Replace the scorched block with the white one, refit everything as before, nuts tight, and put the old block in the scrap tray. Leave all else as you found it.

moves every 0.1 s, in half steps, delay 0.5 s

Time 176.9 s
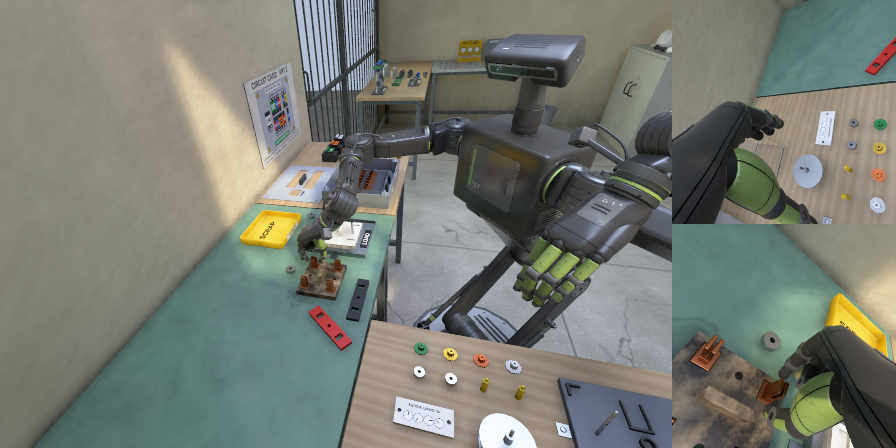C535 R470659433500600500404500527018t515523625i515569626m506543574r490540566l479539559e511603501 L575591336500600500593500536096t515512623i521394624m504394625r487393622l472396602e649593323

Rt500505500
Rt500505500
Rt500504500
Rt500504500
Rt500502499i500496499
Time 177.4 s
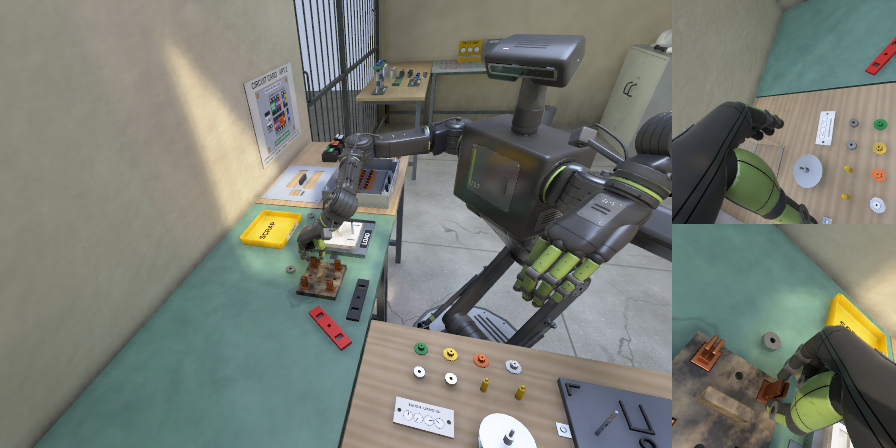C535 R470660432500600500404500527011t515529624i515566626m506543575r490540566l479539560e511603501 L575591336500600500593500536096t515512623i521394624m504394625r487393622l472396602e649593323

Rt501505498i501492498m500500498r500500498l500500498
Rt501509497i502488497m500500497r500500497l501500497
Rt501511496m500500497
Rm500500497r500500497l501501497
Rm500500497r500500497
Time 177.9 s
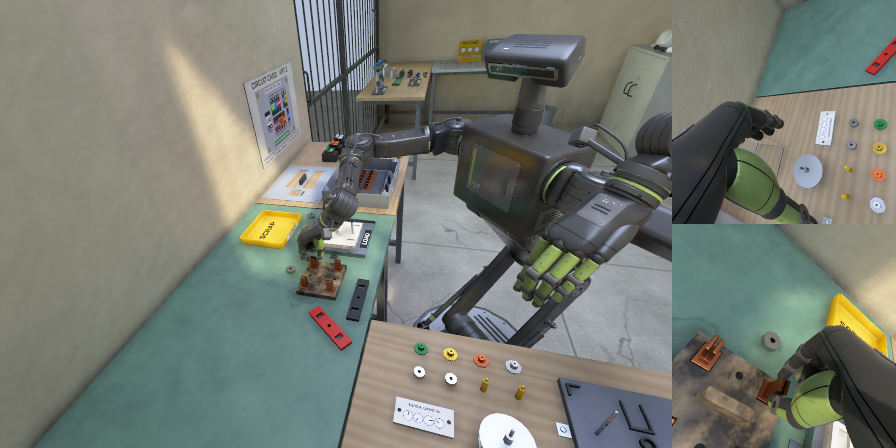C535 R470659432500600500404500527005t515534625i515566626m506543575r490540566l479539560e511603501 L575591336500600500593500536096t515512623i521394624m504394625r487393622l472396602e649593323

Rm500500497l501500498
Rt501510497m500500497r500500497l500500498
hold
Ri501490497m500500497r500500497l500500498
hold
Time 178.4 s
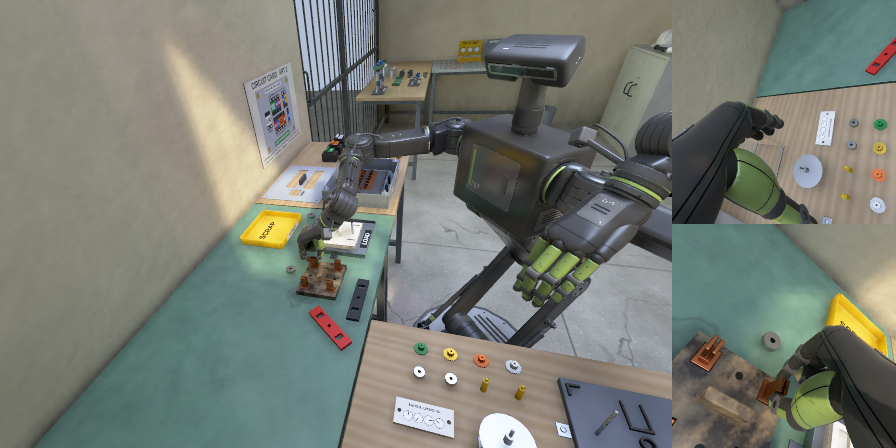C535 R470660432500600500404500527003t515535624i516563625m506544571r490540563l479539557e511603501 L575591336500600500593500536096t515512623i521394624m504394625r487393622l472396602e649593323

Rm500500497r499501498l500501498
hold
hold
Rm500501498r500501499l500501499
R500496504
hold
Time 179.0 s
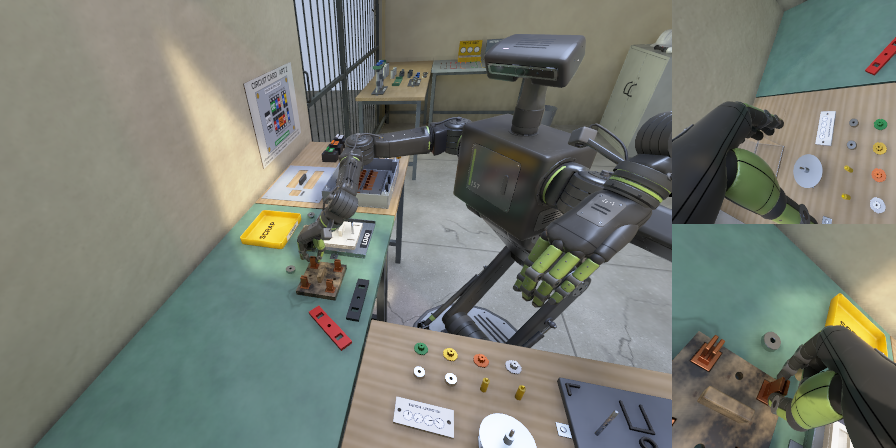C535 R470660432500600500404500527003t515535624i515563625m507544566r491540558l479539553e511603501 L575591336500600500593500536096t515512623i521394624m504394625r487393622l472396602e649593323

Rr500502499
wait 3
R501494502
R501480502
R501464502
R502454503
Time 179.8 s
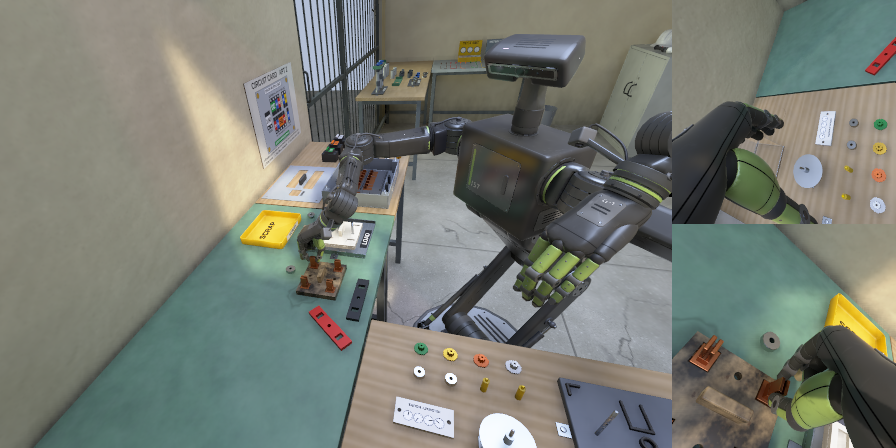C535 R470659433500600500404500527004t515535624i515563625m507545563r490543556l478541551e511603501 L575591336500600500593500536096t515512623i521394624m504394625r487393622l472396602e649593323

R504446507
R509442525e501464525
R515440547
R521452569
R528466584
R531478592
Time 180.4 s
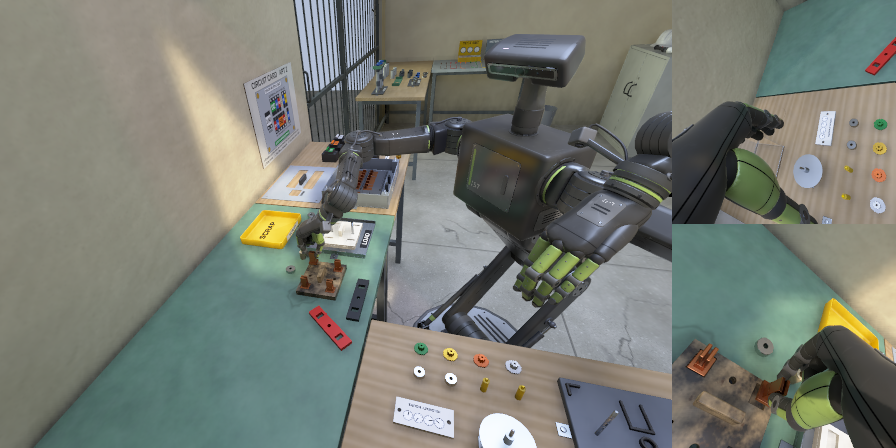C535 R470653433500600500404500527004t515535624i515563625m507545563r490543556l478541551e511601501 L575591336500600500593500536096t515512623i521394624m504394625r487393622l472396602e649593323

R530484594
R532494593
R531500592e536500588
R531508592500502500500e542502587
R530518590e547512584
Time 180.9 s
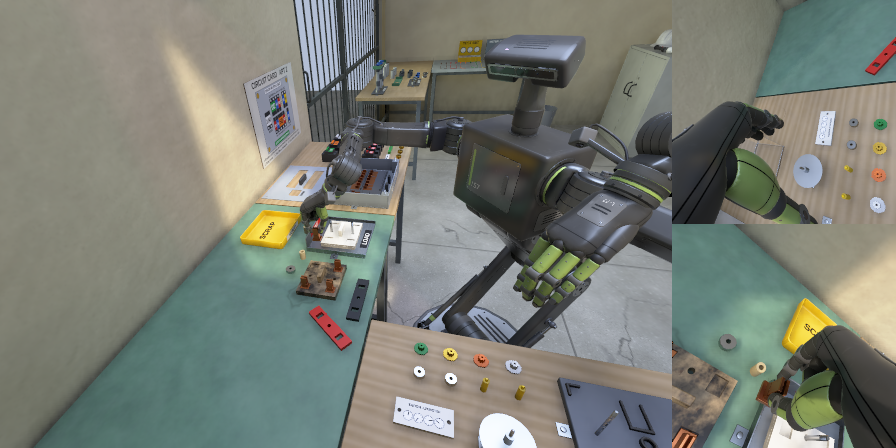C535 R474640447500600500404500527004t515535624i515563625m507545563r490543556l478541551e512594516 L575591337500600500593500536096t515512623i521394624m504394625r487393622l472396602e649594323

R526536576e544518567
R519546557e536520551
R512550530502500499500e517520524
R504544510e503514505
R500530500e499508498
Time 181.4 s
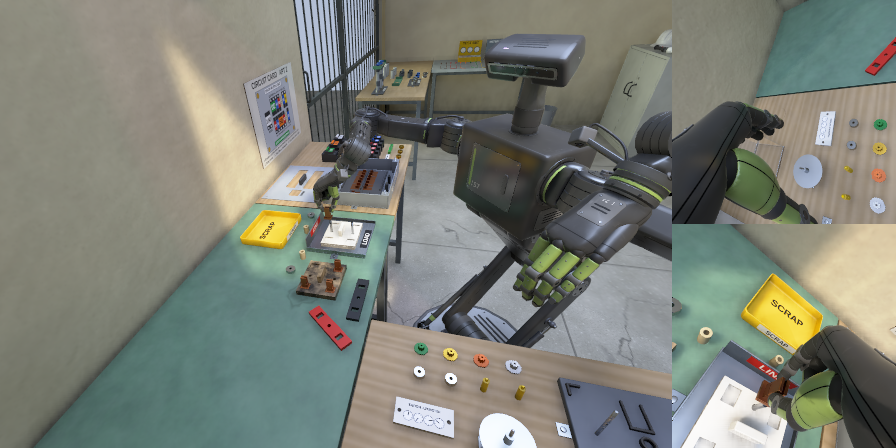C535 R482639469500600500404500528004t515535624i515563625m507545563r490543556l478541551e522594541 L575591337500600500593500536096t515512623i521394624m504394625r487393622l472396602e649593323

R499516498
R500508500
R503504501
hold
R501498502
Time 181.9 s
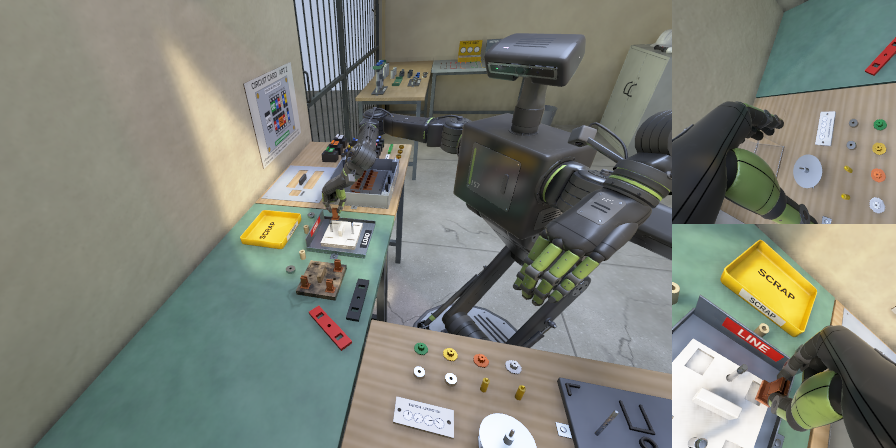C535 R487652485501600500404500528004t515535624i515563625m507545563r490543556l478541551e529599552 L575591337500600500593500536096t515512623i521394624m504394625r487393622l472396602e649593323

hold
hold
R501500502
R498502501
R496504500499500503500
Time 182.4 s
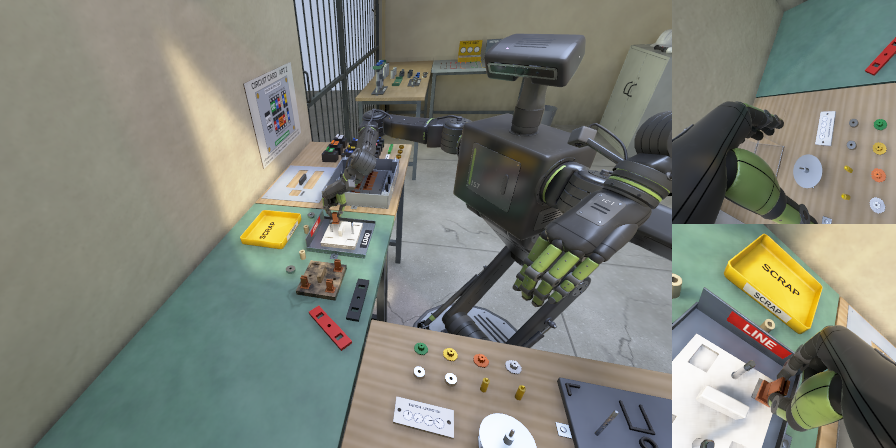C535 R487655484501600500404500528004t515535624i515563625m507545563r490543556l478541551e529600552 L575591337500600500593500536096t515512623i521394624m504394625r487393622l472396602e649593323

R496504500
R498504501
R501504502
R503506501
R501506502
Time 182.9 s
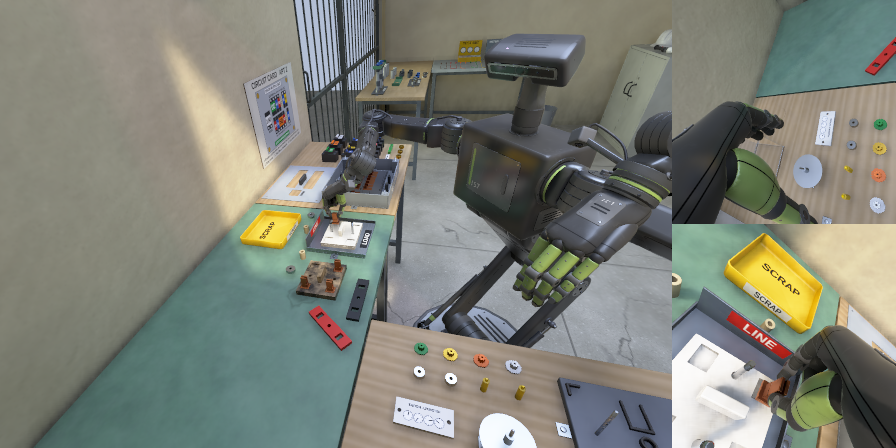C535 R486655484501600500404500528004t515535624i515563625m507545563r490543556l478541551e529600552 L575591337500600500593500536096t515512623i521394624m504394625r487393622l472396602e649593323

R501506502
R501506502
R501504502
hold
hold
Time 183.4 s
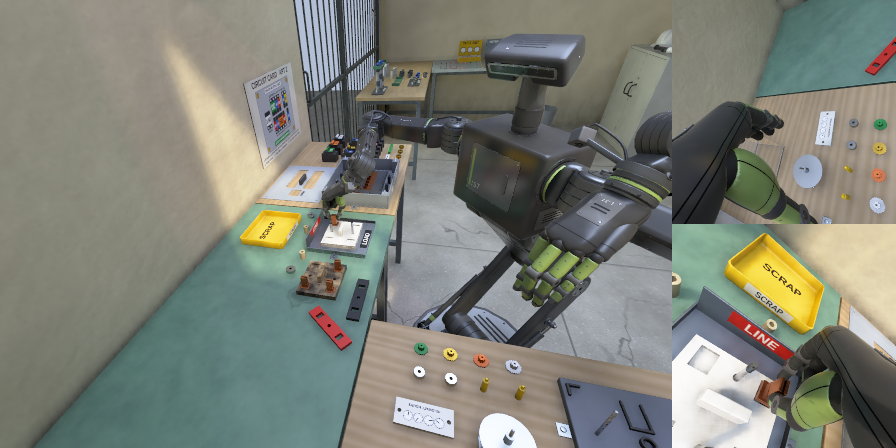C535 R486657484500600500404500528004t515535624i515563625m507545563r490543556l478541551e529601552 L575591337500600500593500536096t515512623i521394624m504394625r487393622l472396602e649593323

Rt501505499i501495499
R501498502t499500500i500499500
R501496502t500498500i500502500
R501492502t500496500i500504500
R501472502i500504500
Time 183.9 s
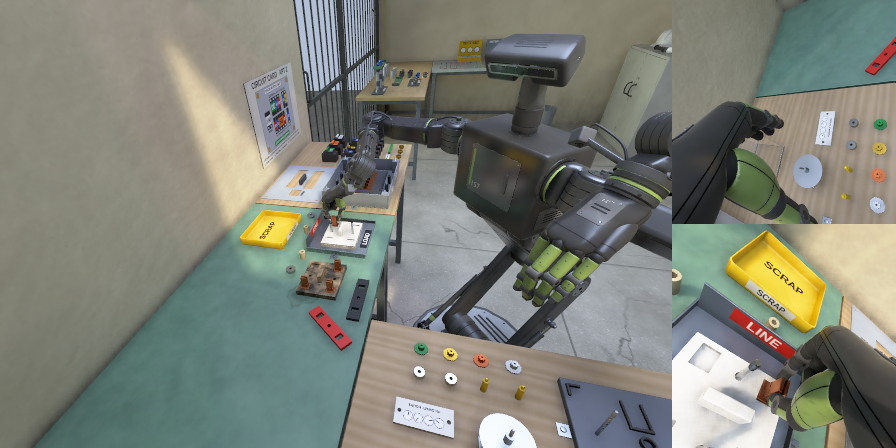C535 R486659484499600500404499528004t515535624i515563625m507545563r490543556l478541551e529602552 L575591337500600500593500536096t515512623i521394624m504394625r487393622l472396602e649593323

R501448497
R496430482t500496500i500501500m500499505r500498504l500500503
R490422464t500496500m500498507r500499504l500499503e476470468
R482430436t500496500m500499509r500498507l501498506e460466443
R475444414l500499504e450470416
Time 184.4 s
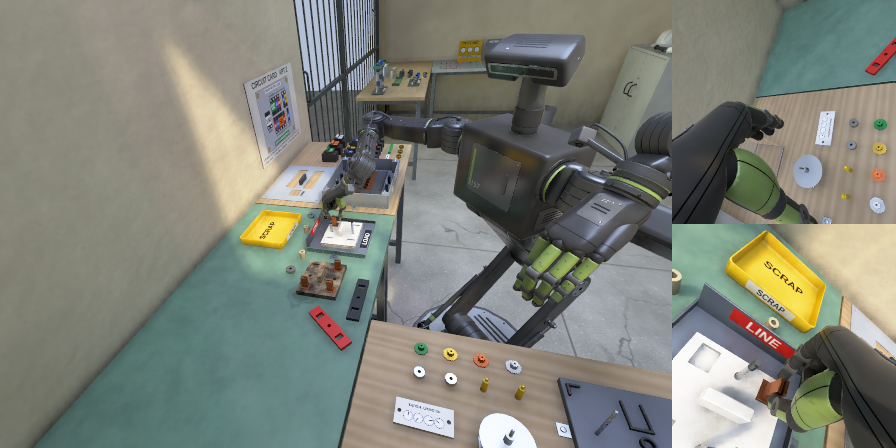C535 R486658484500600500404499528008t515532624i515565625m507545563r490543556l478541551e529601552 L575591337500600500593500536096t515512623i521394624m504394625r487393622l472396602e649593323

R471462403m500501504r500500504l500500503e452478407
R470474398r500500502l500500502
R469484397m500500502r500500502
R469494397497498499500
R470502398r500500502l501500501
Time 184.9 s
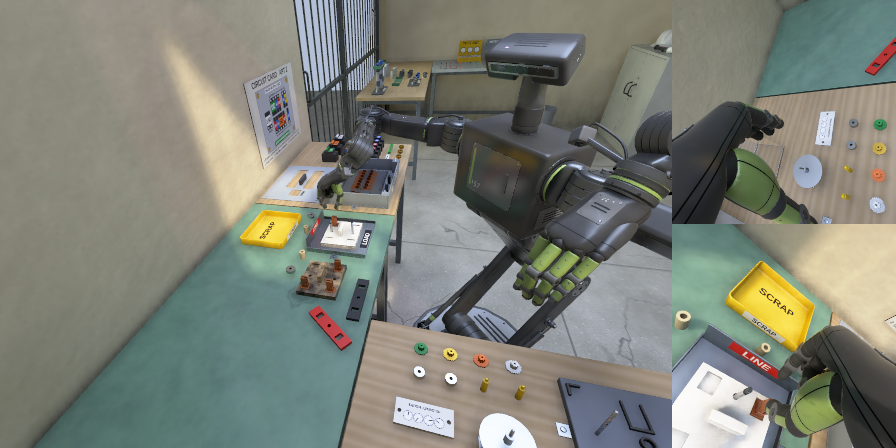C535 R483641476499600500404499528013t515527624i515568625m507543569r490541560l478540554e524595545 L575591337500600500593500536096t515512623i521394624m504394625r487393622l472396602e650593323

R471510400
R470522401e496502394
R471532403e503508390
R473546411501500502500
R477562425
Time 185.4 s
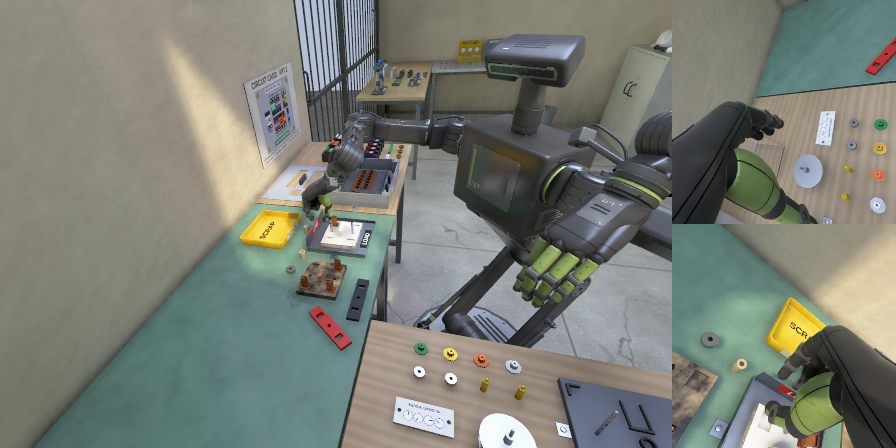C535 R474634448500600500404500528015t515526624i516568625m507543574r490541565l478540558e513591517 L575591336500600500593500536096t515512623i521394624m504394625r487393622l472396602e649593323

R484564451
R492556479
R496532498
hold
hold
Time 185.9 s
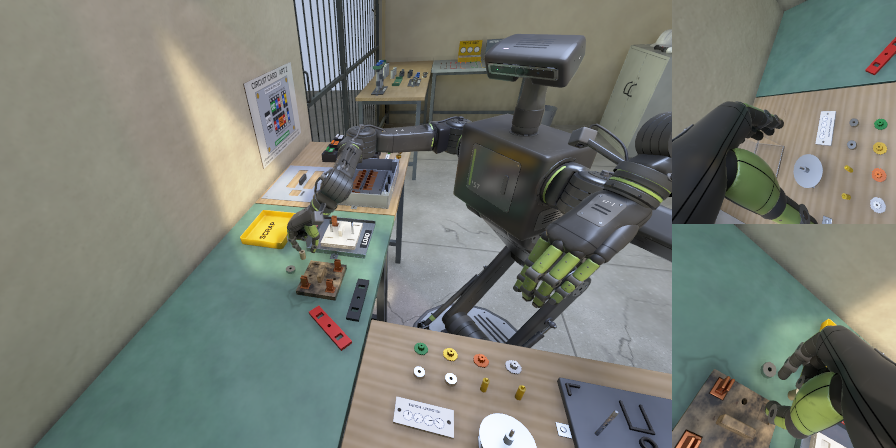C535 R467640422500600500404500528015t515526624i516568625m507543574r490541566l479540559e512594487 L575592336500600500593500536096t515512623i521394624m504394625r487393622l472396602e649593323

R501498502
hold
R501500502
R502510503
R504520502
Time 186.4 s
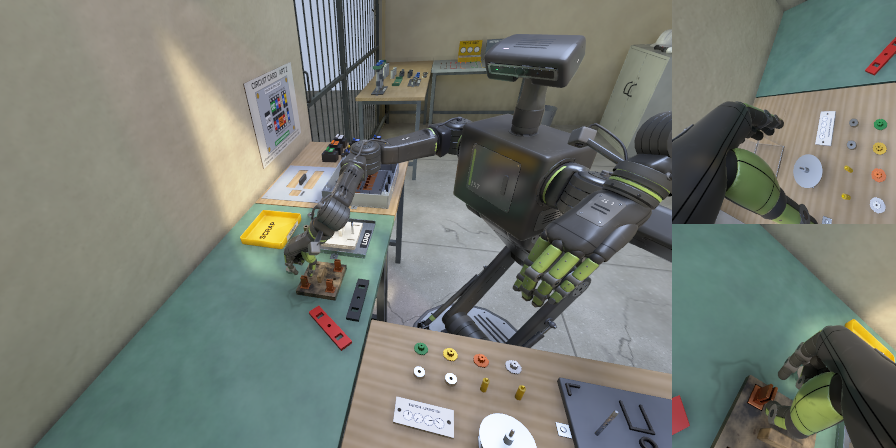C535 R464653412500600500404500527015t515526624i516568625m507543574r490541566l479540559e514601479 L575591337500600500593500536096t515512623i521394624m504394625r487393622l472396602e649593323

R501524502
R501522502
R501514502
hold
R502498503499500498500
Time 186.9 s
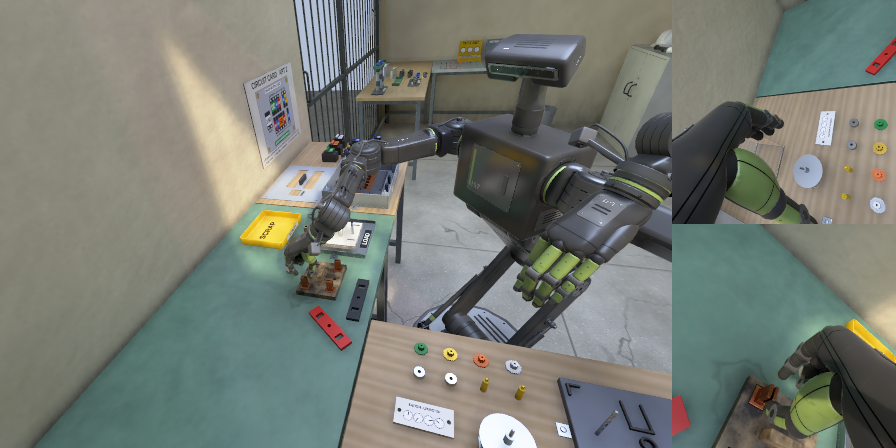C535 R464654412500600500404499527015t515526624i516568625m507543574r490541566l479540559e514601478 L575591336500600500593500536096t515512623i521394624m504394625r487393622l472396602e649593323

hold
hold
Rt500504500i500496500
hold
Ri500495500
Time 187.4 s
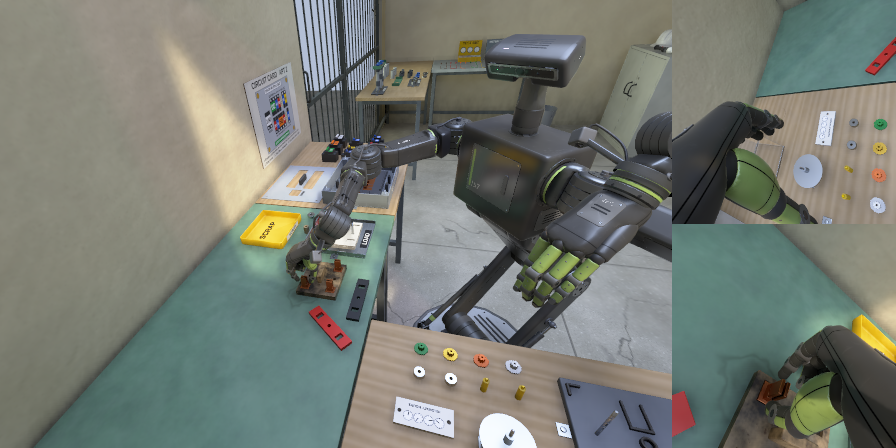C535 R464659412500600500404499527015t515526624i516568625m507543574r490541566l479540559e515604478 L575591336500600500593500536096t515512623i521394624m504394625r487393622l472396602e649593323

Rt500503500i500495500
Rt500503500i500495500
Ri500497500
Rt500503500i500500499
Rt500502500i501495499
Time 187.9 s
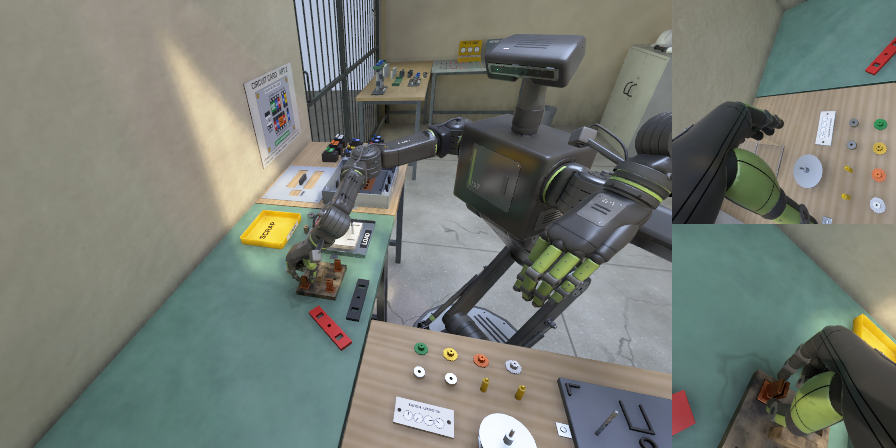C535 R464659412500600500404500527010t515529624i516565625m507543574r490541566l479540559e515604478 L575591336500600500593500536096t515512623i521394624m504394625r487393622l472396602e649593323

Rt500506498i501490497m500500498r500500498l500500499
Rt501510497i502486496m500500497r500500497l500500497
R501496502i502488496m500500497
R501482502t501511497m500500497r500500497
R501464502m500500497r500500497l501501498
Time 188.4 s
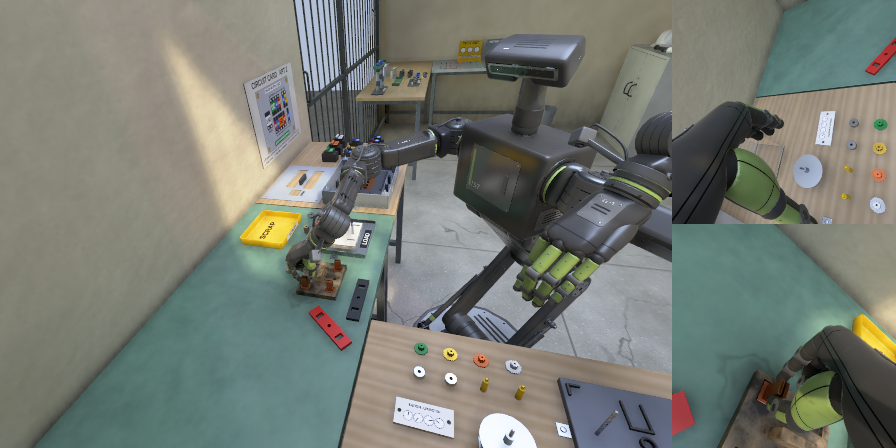C535 R464659412500600500404500527006t515532624i515563626m507543574r490541566l479540559e515604478 L575591336500600500593500536096t515512623i521394624m504394625r487393622l472396602e649593323

R501450502m500500497l501501498e500472500
R502446508m500500497r500500497l500501498e497468507
R510446536e490470537
R520450567m500500497r500500497l500500498e484474578
R526462592e485482601
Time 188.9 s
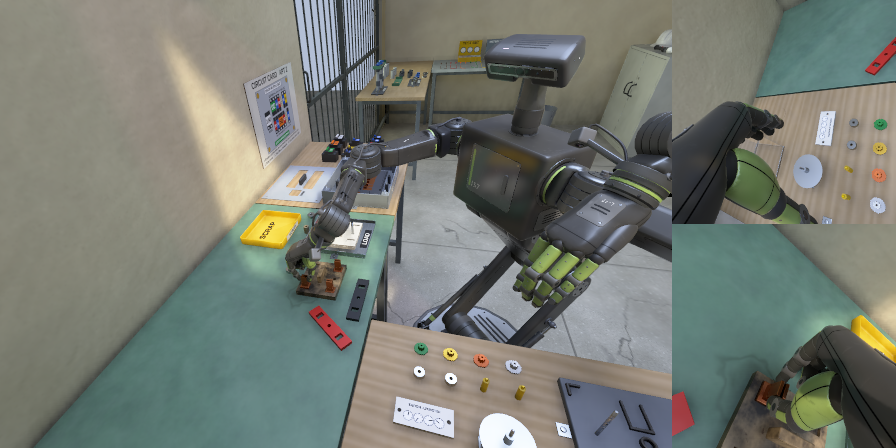C535 R464657412500600500404500527005t515532624i516560625m507543571r490541563l479540556e515604478 L575591336500600500593500536096t515512623i521394624m504394625r487393622l472396602e649593323

R532476605500498500500m500500497r499501497l500501498e490490610
R533484607e498492612
R535494606e506498605
R535500606m500501498r500501499l500500499e514498602
R532508605
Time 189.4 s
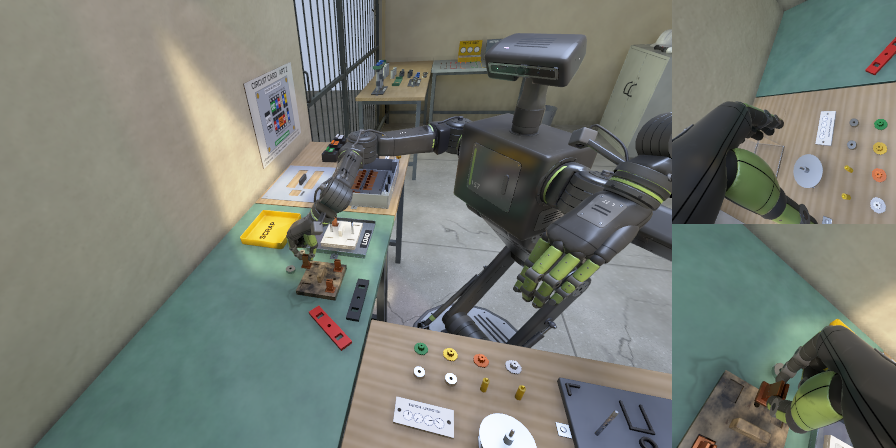C535 R467644421500600500404500527005t515532624i516560625m507544566r490541559l479541553e512596487 L575592336500600500593500536096t515512623i521394624m504394625r487393622l472396602e650593323

R528522595
R525534579
R515542547
R505542516
R503530501
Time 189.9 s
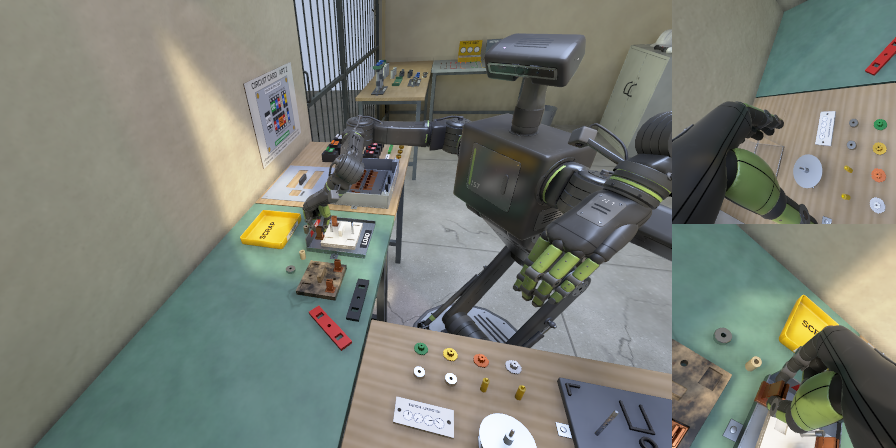C535 R476642450500600500404500526005t515532624i516560625m507544563r490542556l478542551e513594517 L575591336500600500593500536096t515512623i521394624m504394625r487393622l472396602e650593323

R502516499
R501506502
R501504502
hold
Rt502512496i501490497r500501500
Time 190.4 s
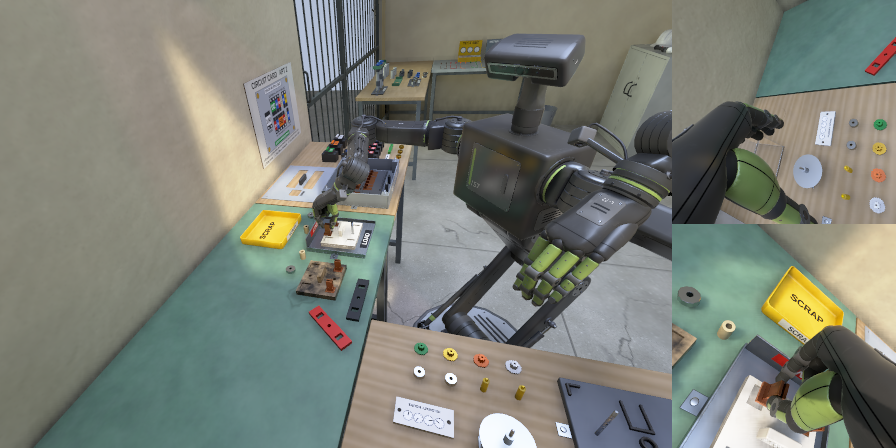C535 R480653464501600500404501526006t515532624i516560625m507545563r490542556l478542551e518599533 L575591337500600500593500536096t515512623i521394624m504394625r487393622l472396602e649593323

hold
hold
R502498503
R499502503501504497500
R498504504500504493500
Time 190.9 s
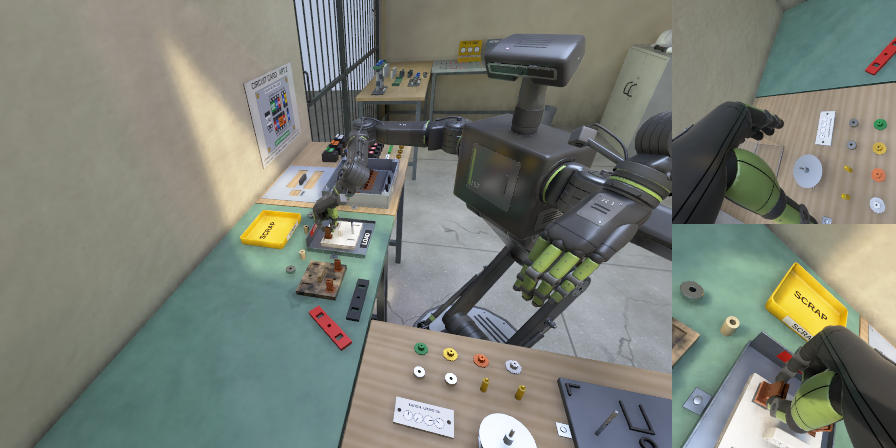C535 R480655464501600500404501526006t515532624i516560625m507545563r490542556l478542551e517601533 L575591337500600500593500536096t515512623i521394624m504394625r487393622l472396602e649593323

R497504502500504493500
R499504503500504496500
R499504503
R502504503
R502506503
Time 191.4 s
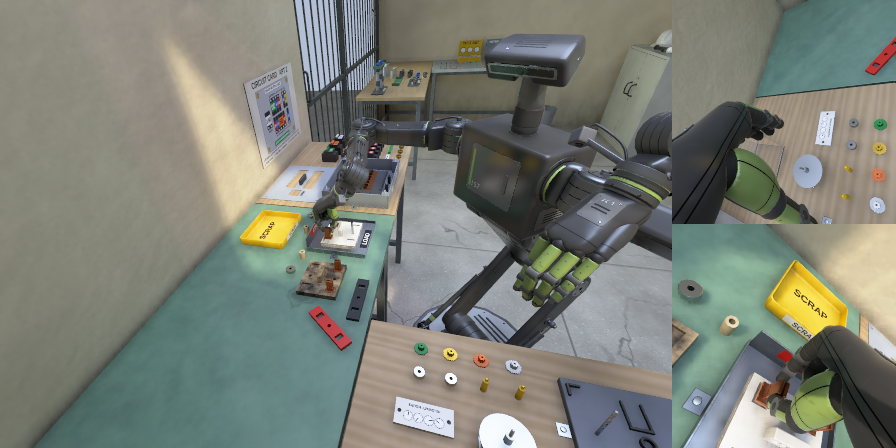C535 R480655464502600500404502528005t516533624i515561626m507545563r490543556l478542551e517601533 L575591337500600500593500536096t515512623i521394624m504394625r487393622l472396602e649593323

R501506502t501510497i502488496
R501506502
R501504502e499492498
Re499492498
R501498502e501508502
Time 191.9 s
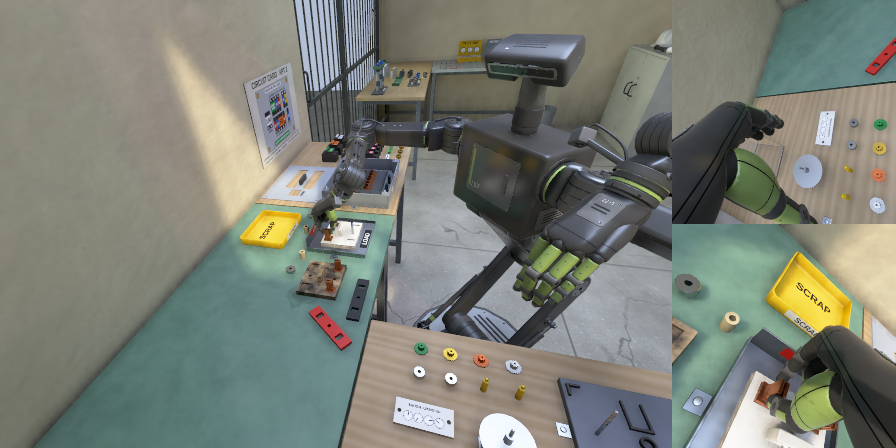C535 R479657464505600500405505530005t516533624i515561626m507545563r490543556l478542551e517602532 L575591337500600500593500536096t515512623i521394624m504394625r487393622l472396602e649593323

Re501512502
hold
hold
hold
hold
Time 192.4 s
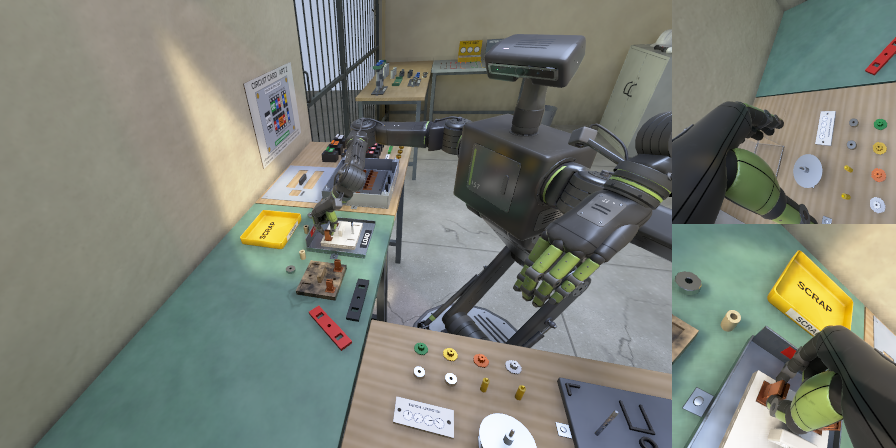C535 R479658464505600500405505530005t516532624i516560625m507545563r490543556l478542551e517601532 L575592336500600500593500536096t515512623i521394624m504394625r487393622l472396602e649593323

R501498502t500507498i501493498
R501496502t500502500i500498500
R501494502t500498500i500502500
R501490502t500497500i500503500
R501474502t500495500i500505500
R503456498
R511452468t500498500i499504500m500500502r500499502l500499501
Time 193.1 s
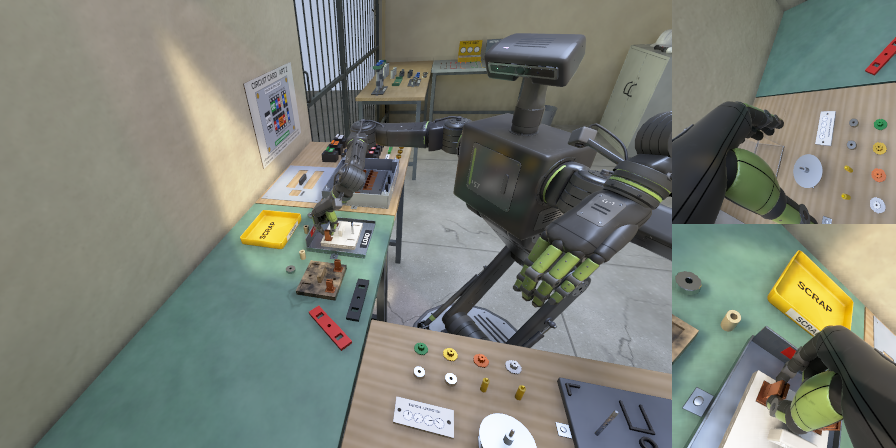C535 R479658464505600500405505530006t516532624i516560625m507545563r490543556l478542551e517602532 L575591336500600500593500536096t515512623i521394624m504394625r487393622l472396602e650593323

R517462433499498503500i500502500m500499506r500497503l500499504e480478442
R523478411500498504500m499499509r500498506l500499503
R525492400t500499500r500499504l501499505
R526504397499498503500m499500505r500500503
R526512404498498504500m500500502r500500502l500500503
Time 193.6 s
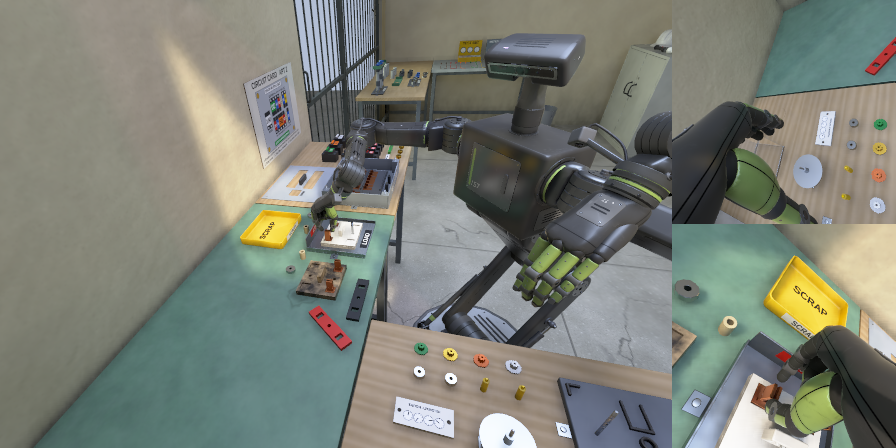C535 R479653464505600500405505530013t515527624i515565626m507545563r490543556l478542551e517600532 L575591337500600500593500536096t515512623i521394624m504394625r487393622l472396602e650593323

R523522427498498504500m500500502r500500502l500500502e497510427
R516526453499498503500m500500502r500500502l500500502
R505516478r500500502
R502504496r500500502
R502498503498500501500r500500502
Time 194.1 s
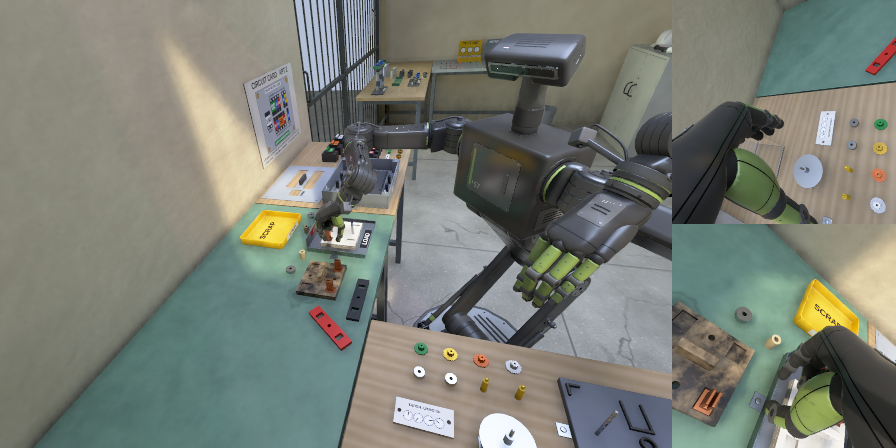C535 R485648439502600501404502528014t515526624i515568626m506543571r490541562l478540556e511599509 L575592336500600500593500536096t515512623i521394624m504394625r487393622l472396602e650593323

Rl501499501
R501500502
R502510503
R501522506
R501526506
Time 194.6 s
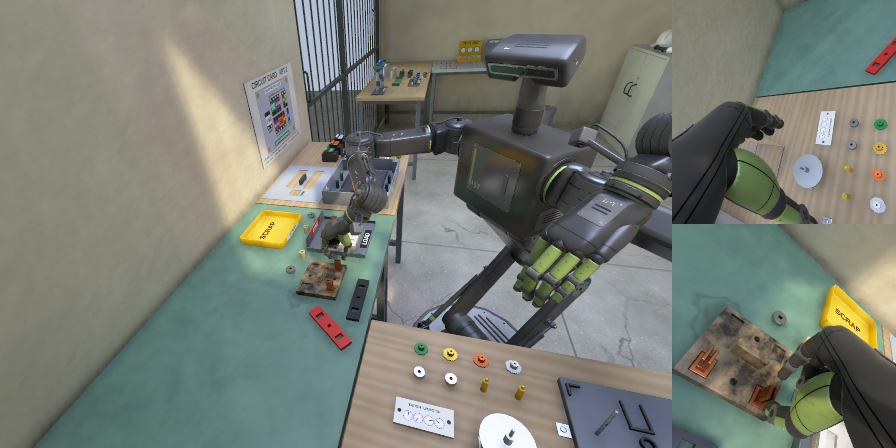C535 R488653427500600500404500527015t515526624i516568626m506543574r490540565l478540559e511601498 L575591336500600500593500536096t515512623i521394624m504394625r487393622l472396602e649593323

R502524503500502500500
R501514502
hold
hold
hold
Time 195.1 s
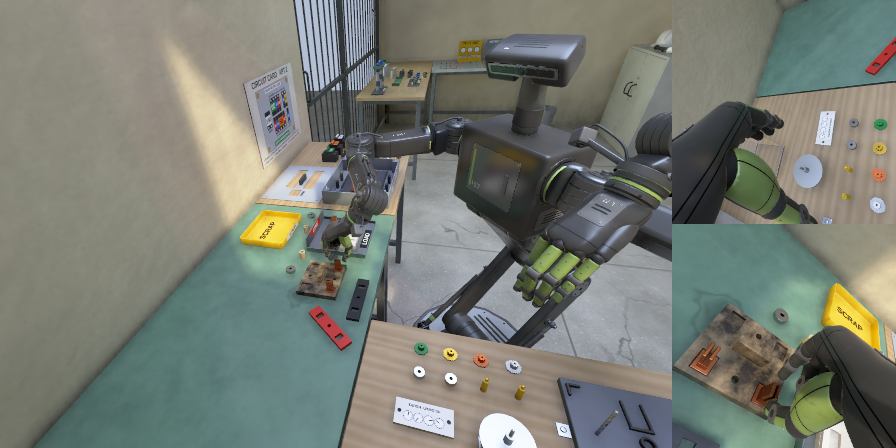C535 R488656427500600500404500527015t515526624i516568626m506543574r490540566l479539560e511602498 L575591336500600500593500536096t515512623i521394624m504394625r487393622l472396602e649593323

Rt500504501i500494500
hold
Rt500504500i500494500
Rt500506500i500498500
Rt500506499
Rt500505500
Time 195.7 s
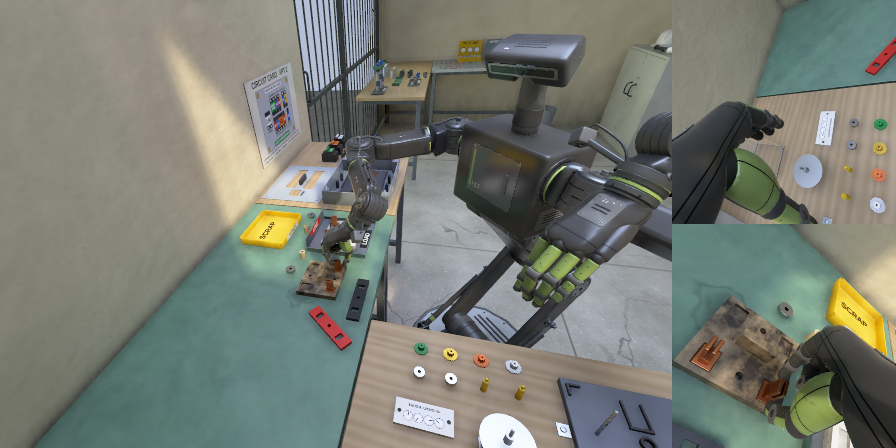C535 R488659428500600500404500528015t515526624i516568626m506543574r490540566l479539560e511604498 L575591336500600500593500536096t515512623i521394624m504394625r487393622l472396602e649593323

Rt500502499i501494498
Rt500505498i501490497m500500499r500500499l500500499
Rt501509497i502486496m500500497r500500497l500500497
Rt501512496i502487496l501500497
R501488502m500500497r500500497
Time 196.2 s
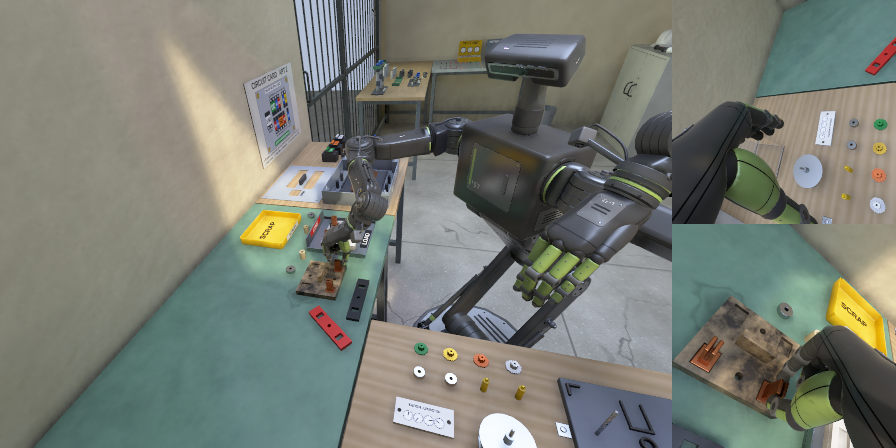C535 R488659428500600500404500528006t515533625i515563626m506543574r490540566l479539560e511604498 L575591336500600500593500536096t515512623i521394624m504394625r487393622l472396602e649593323

R501472502m500500497r500500497l501501497
R502458503m500500497
R502450503m500500497r500500497
R504444514m500500497r500500497l500500498e497468511
R510440536e500456531
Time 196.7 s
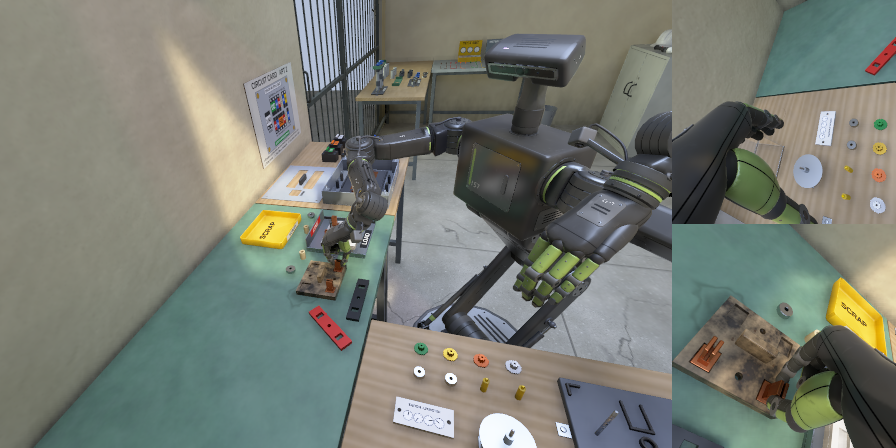C535 R488659428500600500404500528005t515532624i516560625m506543571r490540563l479539557e511604498 L575591336500600500593500536096t515512623i521394624m504394625r487393622l472396602e649593323

R518444559m500500497r500501497l500500498e502448557
R525460579500498500500e507454573
R527470589m500500497l500501499e514454583
R529482593e518474586
R529490593m500501498r499501499l500501499e522490585
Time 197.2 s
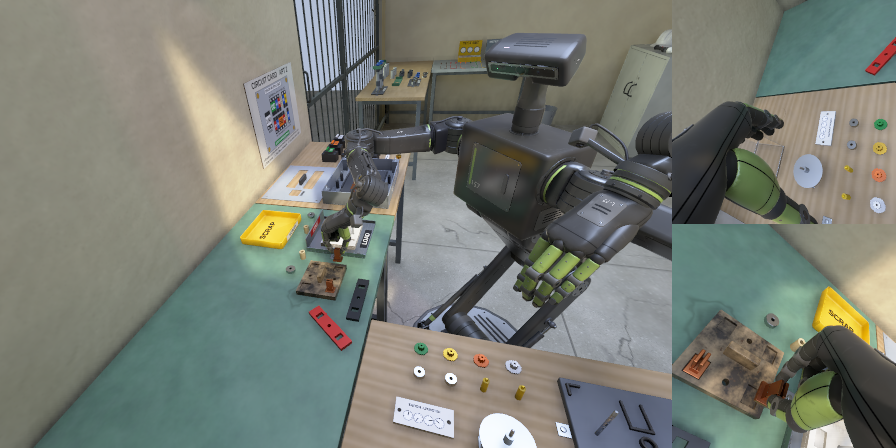C535 R489647429500600500404500528004t515533624i516560625m506544567r490540559l479540554e511599499 L575591336500600500593500536096t515512623i521394624m504394625r487393622l472396602e650593323

R529496593
R529504593
R527512594r500501499l500501499
R525526583
R522542566
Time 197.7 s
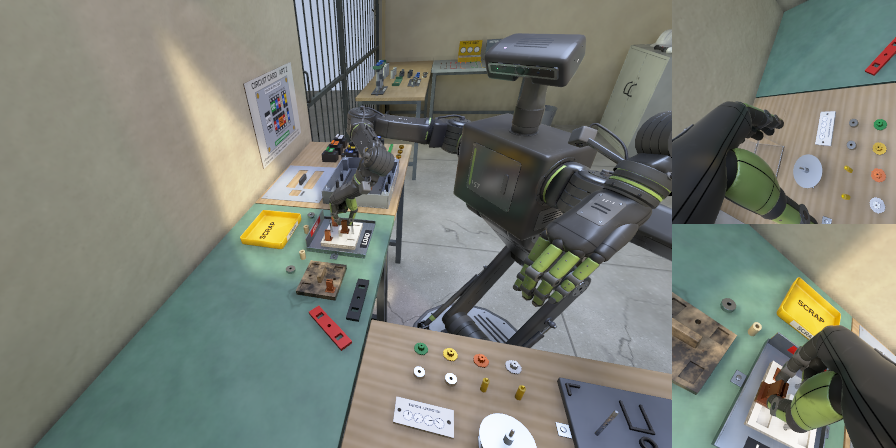C535 R496639452500600500404500527004t515533624i516561625m506544563r491541557l479541552e514588519 L575591337500600500593500536096t515512623i521394624m504394625r487393622l472396602e649593323

R513550544
R505548520
R502538503e499510498
R501522497
R500510500
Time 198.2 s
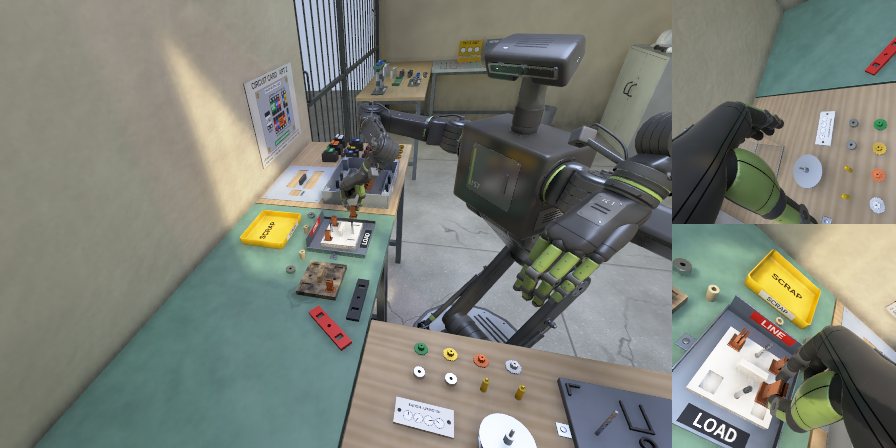C535 R502642474500600500404500527005t515533624i516561625m506545563r490542556l478542551e524591544 L575591337500600500593500536096t515512623i521394624m504394625r487393622l472396602e649593323

R501506502
R501502502
hold
hold
Rt502512497r500501500
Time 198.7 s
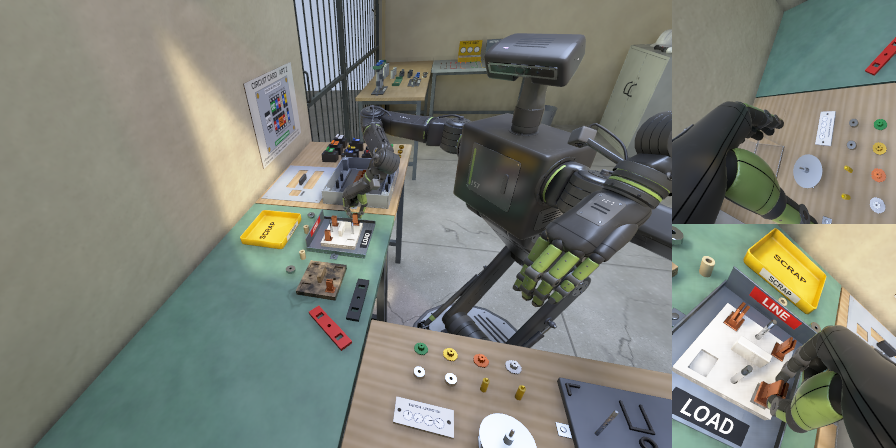C535 R504654479500600500404500527005t515533624i516560625m506545563r490542556l478542551e526596549 L575591337500600500593500536096t515512623i521394624m504394625r487393622l472396602e649593323

R499502503502500499500
R498504504502502499500
R497506502503504498500
R498506501
R499506503502502499500
R501506502
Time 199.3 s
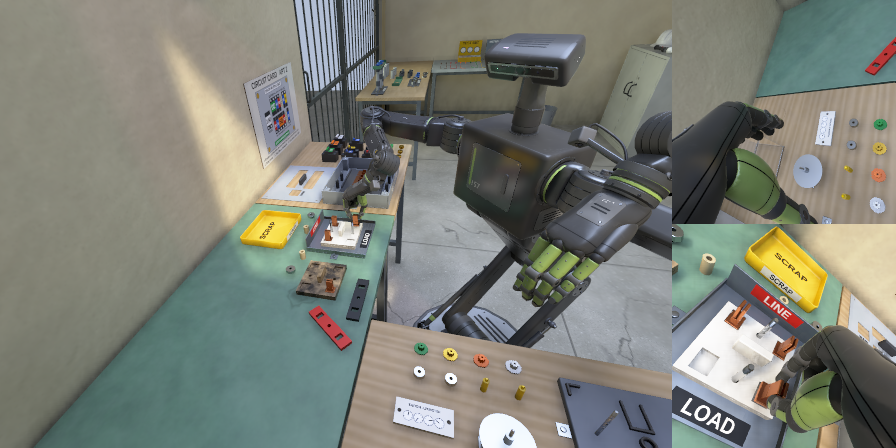C535 R504654479500600500404500527005t515533624i516560625m506545563r490542556l478542551e526596549 L575591337500600500593500536096t515512623i521394624m504394625r487393622l472396602e649593323

R501506502
R501506502
R501506502
R501506502
hold
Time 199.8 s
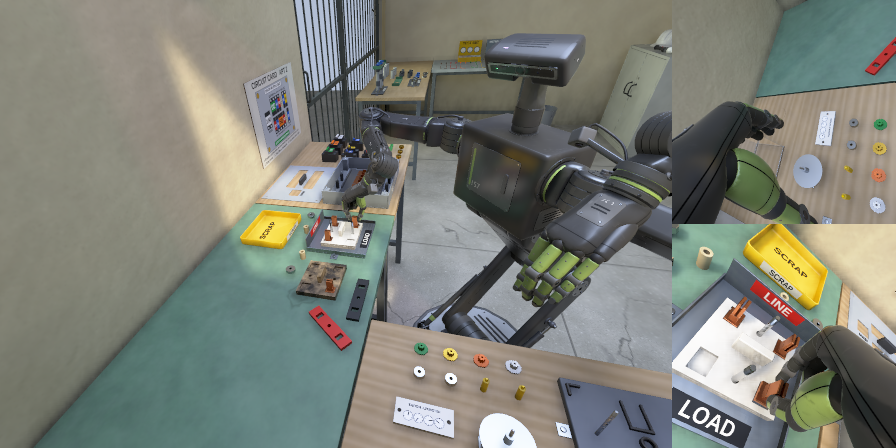C535 R503656480502600502404501529005t516533624i516561625m506545563r490543556l478542551e525597547 L575591337500600500593500536096t515512623i521394624m504394625r487393622l472396602e649593323

R501498502
hold
hold
hold
hold
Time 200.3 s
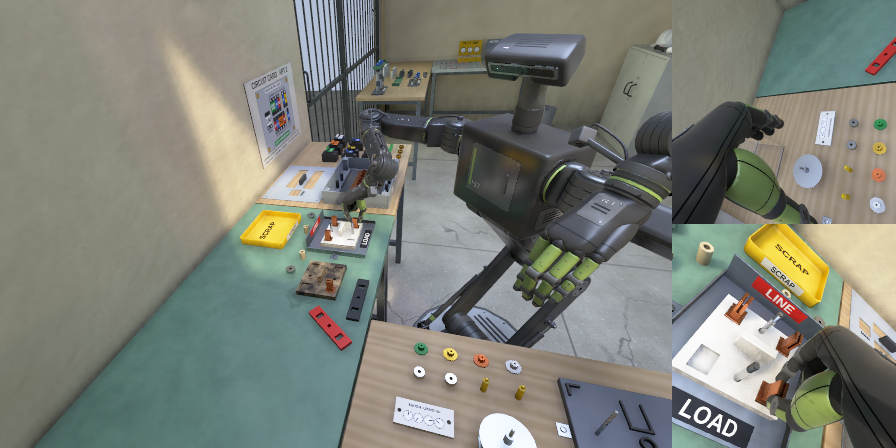C535 R503658480502600502404501530005t516533624i516560625m506545563r490543556l478542551e525598547 L575591337500600500593500536096t515512623i521394624m504394625r487393622l472396602e649593323

hold
R501498502t501507498i500494498
R501496502t500501500i500499500
Rt500498500i500502500
R501490502t500496500i500504500
R501474502t500493500i500506500m500500502r500499502l500499501
R499456498m500499505r500497503l500498504
